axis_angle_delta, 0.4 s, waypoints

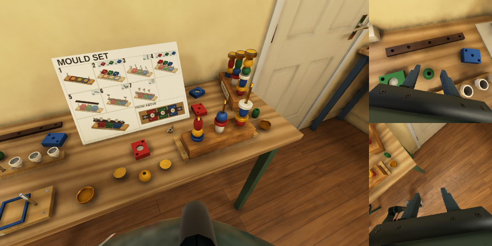R 423 -522 301, 25 0 -97, 0 -100 0, 51. L 412 652 65, 57 -3 -82, -6 -100 0, 51. Base. Camera 111 4 501, 71 4 -70, 5 -100 0

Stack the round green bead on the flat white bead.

left position: 0.0 -0.1 -0.4
base: 0.0 0.0 0.0
